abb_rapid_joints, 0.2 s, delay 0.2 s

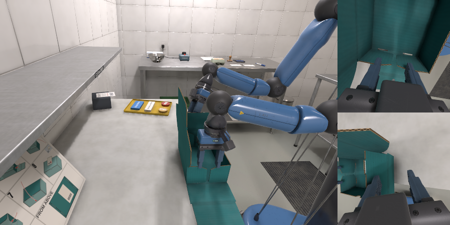R joints 9 16 92 26 -88 -9, 608 -197 985, 39 39 -84, 15 -92 -36, 58. L joints -14 31 67 0 -98 -77, 605 87 941, 2 0 -100, -100 1 -2, 53. Torso joints 777. Base. Camera 808 614 1387, -10 -90 -43, -99 10 3
T_ROB_R: MoveAbsJ [8.6,16.4,92.1,26.3,-87.8,-8.7], vmax, fine, tool0;
T_ROB_R: g_MoveTo 58.1;
T_ROB_L: MoveAbsJ [-13.7,31.3,67.3,-0.3,-97.7,-77.0], vmax, fine, tool0;
T_ROB_L: g_MoveTo 52.5;
Set_torso [777.2];
Set_base [0.0,0.0,0.0];

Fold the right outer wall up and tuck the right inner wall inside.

T_ROB_R: MoveAbsJ [7.4,16.8,91.7,25.2,-87.3,-7.8], vmax, fine, tool0;
T_ROB_R: g_MoveTo 58.2;
T_ROB_L: MoveAbsJ [-13.5,31.4,64.4,0.1,-95.7,-77.2], vmax, fine, tool0;
T_ROB_L: g_MoveTo 54.6;
Set_torso [776.1];
Set_base [0.1,0.0,0.0];
